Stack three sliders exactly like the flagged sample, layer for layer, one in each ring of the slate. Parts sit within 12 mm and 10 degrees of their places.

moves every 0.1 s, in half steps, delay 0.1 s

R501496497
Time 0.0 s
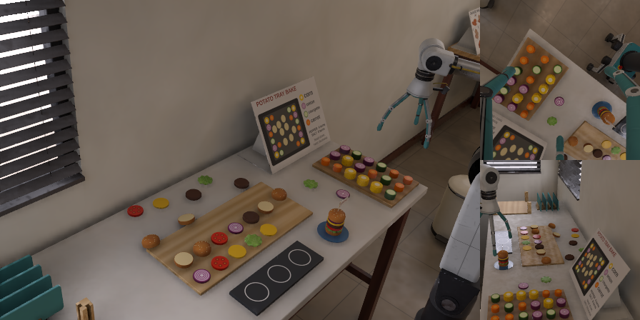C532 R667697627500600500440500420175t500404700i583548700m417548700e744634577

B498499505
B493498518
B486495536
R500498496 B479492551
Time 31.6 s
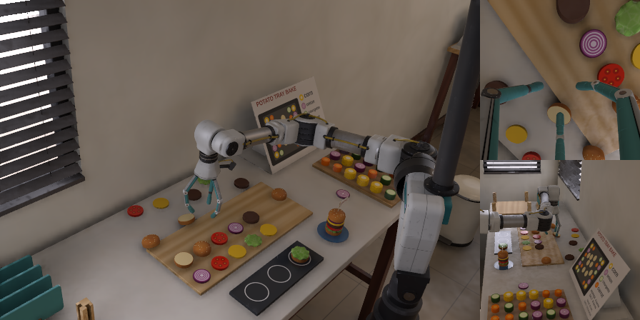C532 R495760581500600500471500404067t500459700i534520700m465520700e577700622

hold
hold
B501500500
B508505500
B520513500
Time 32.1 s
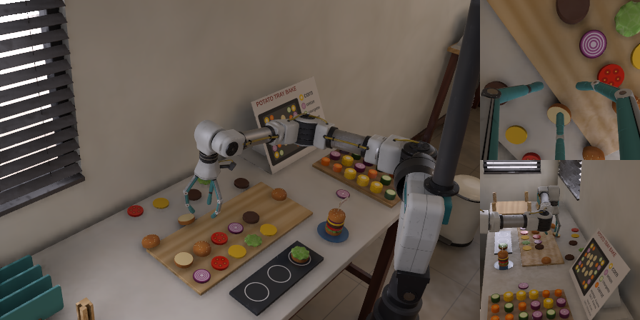C532 R495760581500600500471500404067t500459700i534520700m465520700e577700622

B530519500
B531519500
B521514500
hold
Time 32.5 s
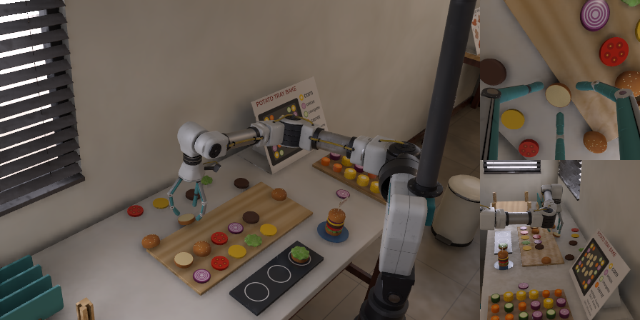C532 R481761577500600500471500404067t500459700i534520700m465520700e565700618

hold
hold
hold
hold
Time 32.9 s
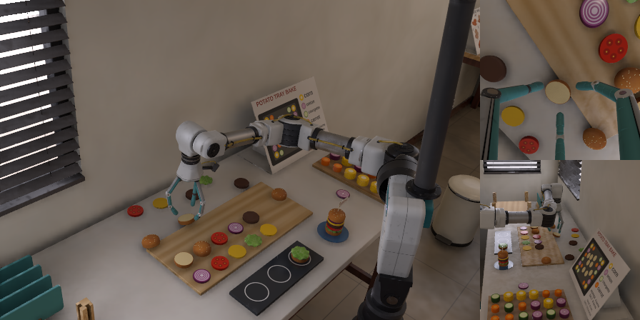C532 R481760578500600500471500404067t500459700i534520700m465520700e563700619

hold
hold
hold
hold
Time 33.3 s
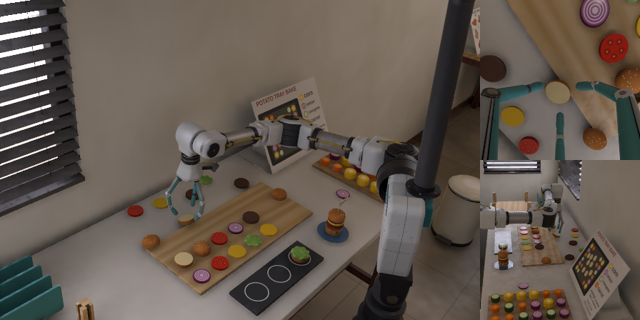C532 R481760577500600500471500404067t500459700i534520700m465520700e563700618

hold
R496502505493500490500
R490508507484500481500
R486512512475500474500
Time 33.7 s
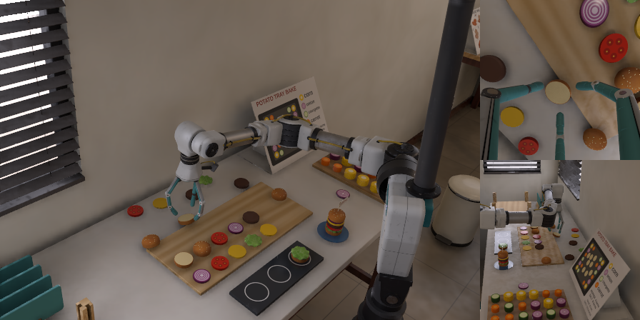C532 R481760577502600498471499404067t500459700i534520700m465520700e563700618

R484514513475500473500
R485514515474500471500
R486516512475500473500
R495526503481500481500
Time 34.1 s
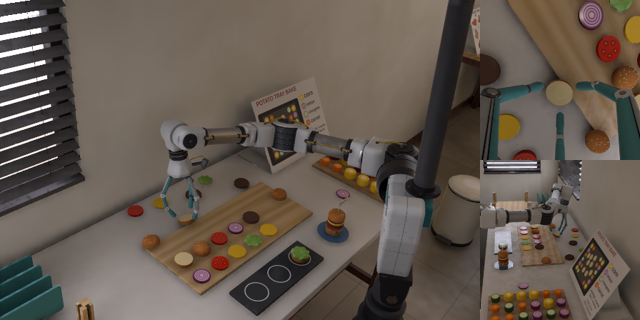C532 R479763579517597484470490405067t500459700i534520700m465520700e558700610

R506538495
R512538492
R512528492t500503500i497498500m503498500
R506514495t500508500i493496500m508495500
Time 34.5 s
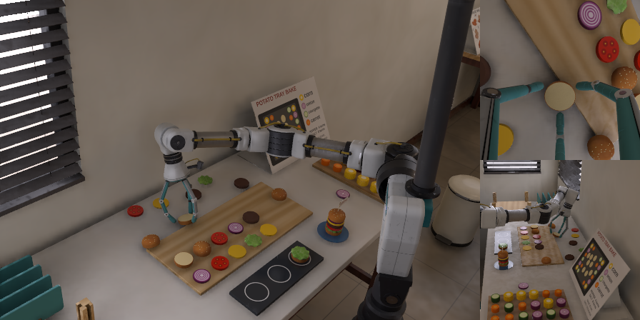C532 R479768579524595478469486406067t500459700i534520700m465520700e555701603

Rt500502500i499499500m502499500
Rt500505499i494496498m506496498
Rt500505499i493496498m506496498
hold
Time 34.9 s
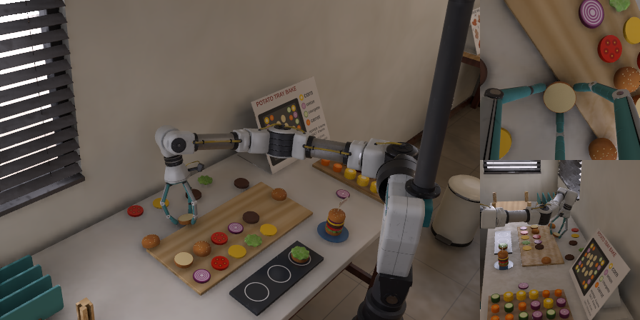C532 R480770578524595478469486406055t500465699i529517699m471516699e555703604

R503496496i495497500
R503488496
R503480496501500502500
R504474495509500509500
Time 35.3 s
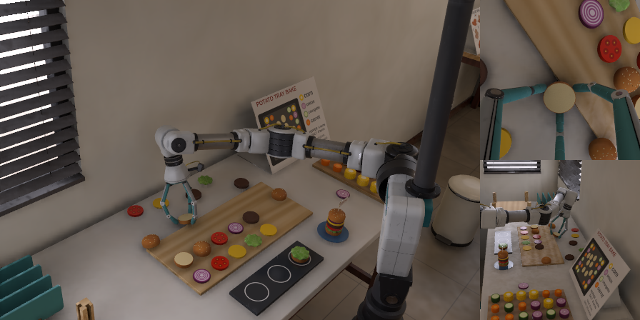C532 R480769578524595478469486406053t500466699i528516699m472516699e555703604

R506472495516500519500
R508472494524500524500e531492556
R510472493525500527500
R509474491526500529500
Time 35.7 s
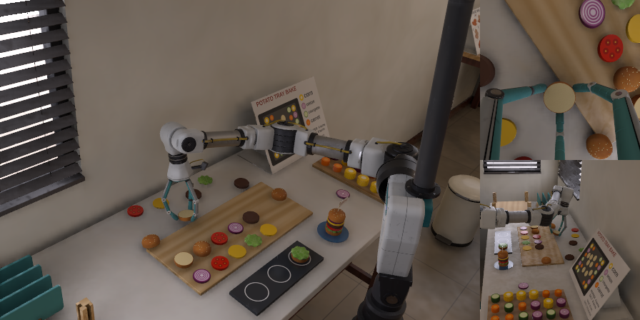C532 R480765578515598486470491405053t500466699i528516699m472516699e558702610

R509476491525500527500
R508482494517500520500
hold
R503494496
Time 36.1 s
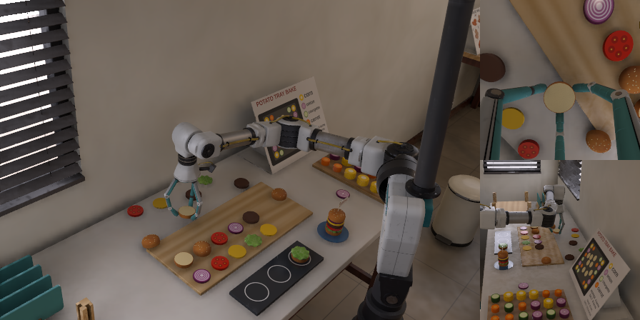C532 R480762578501600499471499404053t500466699i528516699m472516699e562701617

hold
hold
R513482482i496497499m505499500
R528470463
R549466434
